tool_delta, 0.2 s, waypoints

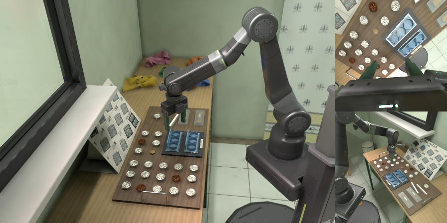R -1 742 1070, 1 100 0, 77 -1 64, 81. Base. Camera 938, -3 53 84, 100 5 0

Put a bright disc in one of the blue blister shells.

R542496540500501474471 B500500499
